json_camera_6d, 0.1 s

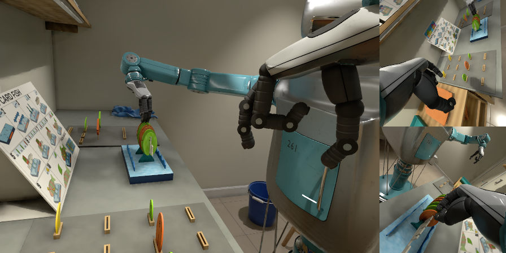R -165 -29 869, -1 98 20, 49 18 -85, 6, tips 15 34 125, 23 57 126, 7 54 126. L 103 23 254, -10 96 28, 92 20 -35, 44, tips 15 -6 121, 15 -87 122, 6 -44 74. Base. Camera 399, 9 -96 -28
{"right": {"position": [-0.165, -0.029, 0.869], "rotation": [0.872, -0.085, 0.482, 0.489, 0.177, -0.854], "gripper": 0.006, "thumb": [0.015, 0.034, 0.125], "index": [0.023, 0.057, 0.126], "middle": [0.007, 0.054, 0.126]}, "left": {"position": [0.103, 0.023, 0.254], "rotation": [0.391, -0.222, 0.893, 0.915, 0.196, -0.352], "gripper": 0.044, "thumb": [0.015, -0.006, 0.121], "index": [0.015, -0.087, 0.122], "middle": [0.006, -0.044, 0.074]}, "base": [0.000, 0.000, 0.000]}

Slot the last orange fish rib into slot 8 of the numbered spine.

{"right": {"position": [-0.164, -0.037, 0.866], "rotation": [0.872, -0.086, 0.481, 0.489, 0.177, -0.854], "gripper": 0.013, "thumb": [0.015, 0.033, 0.125], "index": [0.023, 0.061, 0.126], "middle": [0.007, 0.061, 0.125]}, "left": {"position": [0.103, 0.023, 0.254], "rotation": [0.391, -0.222, 0.893, 0.915, 0.196, -0.352], "gripper": 0.044, "thumb": [0.015, -0.007, 0.121], "index": [0.015, -0.087, 0.122], "middle": [0.006, -0.044, 0.073]}, "base": [0.000, 0.000, 0.000]}
